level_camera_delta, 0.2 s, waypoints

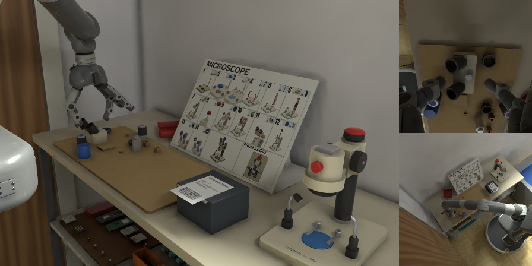R -341 389 1237, 3 100 2, 76 -3 65, 73, tips 0 -49 175, 30 123 159, 0 47 178, -30 125 157. Base. Camera 473, 0 34 94, 100 -1 0

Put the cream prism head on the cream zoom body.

R500513500500500500496t500503500i500501499m500496500r500499500 B500500500
